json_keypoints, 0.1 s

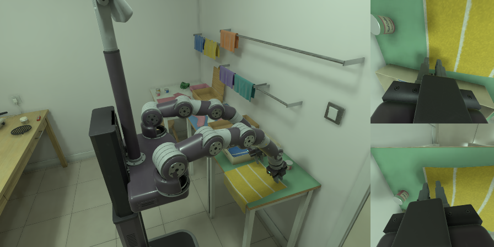R 655 -87 45, 31 5 -95, -94 -15 -31, 19. L 652 84 40, 30 -6 -95, -94 15 -31, 19. Base. Camera -32 -777 927, 23 83 -50, 95 -30 -6
{"right": {"points": [617.8, -92.9, 158.8, 673.3, -83.6, 51.0, 636.8, -89.6, 38.8]}, "left": {"points": [615.5, 90.7, 154.5, 633.4, 87.0, 34.4, 670.0, 81.0, 46.3]}, "base": [0.0, 0.0, 0.000]}

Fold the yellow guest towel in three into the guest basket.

{"right": {"points": [619.4, -94.0, 163.3, 680.0, -83.6, 57.2, 633.2, -91.5, 41.5]}, "left": {"points": [617.3, 90.9, 158.9, 629.6, 87.9, 36.9, 676.5, 79.8, 52.1]}}
